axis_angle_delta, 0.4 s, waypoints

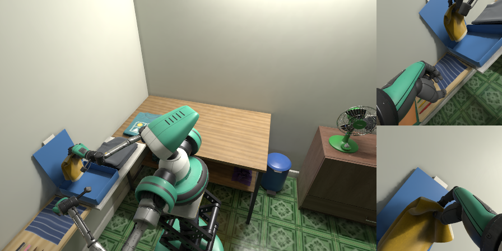R 716 58 271, 82 -4 -58, 58 -2 82, 5, tips 17 35 125, 22 54 127, 8 55 128, -12 45 121, -28 49 109. L 464 356 230, 8 -3 -100, -96 26 -8, 26, tips 15 -26 125, 21 -68 125, 4 -67 125, -13 -68 122, -28 -70 109. Base. Camera -322 727 1238, 28 -74 -61, -94 -33 -3

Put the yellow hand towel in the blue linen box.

right position: 1.6 0.2 -2.4; rotation: 0.09 -0.86 0.50 0.3; gripper: 0.0; thumb: 0.3 3.9 -1.9; index: -0.3 -2.4 -1.1; middle: -0.3 -1.5 -0.7; ring: 0.1 -0.2 -0.1; little: 0.0 0.0 0.0
left position: 0.0 0.0 0.0; gripper: 2.6; thumb: 0.0 0.0 0.0; index: 0.0 0.0 0.0; middle: 0.0 0.0 0.0; ring: 0.0 0.0 0.0
base: 0.0 0.0 0.0
